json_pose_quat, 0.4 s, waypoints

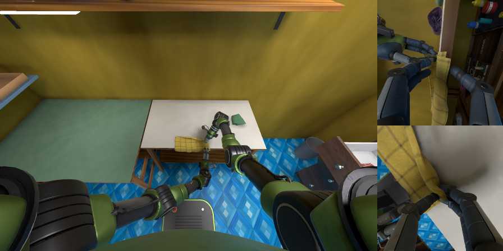R 595 -144 24, 5 20 -98, 87 -48 -5, 0, tips 0 -7 146, 12 5 148, -12 5 147. L 516 -135 -3, 99 -16 0, 0 0 -100, 36, tips 0 28 145, 12 -25 146, -12 -25 146. Base. Head 0 54. Camera 107 -1 907, 58 0 -81, 0 -100 0
{"right": {"position": [0.595, -0.144, 0.024], "rotation": [0.075, -0.858, -0.502, -0.075], "gripper": 0.000, "thumb": [0.000, -0.007, 0.146], "index": [0.012, 0.005, 0.148], "middle": [-0.012, 0.005, 0.147]}, "left": {"position": [0.516, -0.135, -0.003], "rotation": [0.460, -0.458, 0.537, -0.538], "gripper": 0.036, "thumb": [0.000, 0.028, 0.145], "index": [0.012, -0.025, 0.146], "middle": [-0.012, -0.025, 0.146]}, "base": [0.000, 0.000, 0.000], "head": [-0.001, 0.948]}

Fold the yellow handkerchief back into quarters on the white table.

{"right": {"thumb": [0.000, 0.007, 0.140], "index": [0.012, -0.006, 0.143], "middle": [-0.012, -0.004, 0.143]}, "left": {"position": [0.515, -0.136, -0.001], "gripper": 0.023, "thumb": [0.000, 0.021, 0.145], "index": [0.012, -0.017, 0.146], "middle": [-0.012, -0.017, 0.146]}}
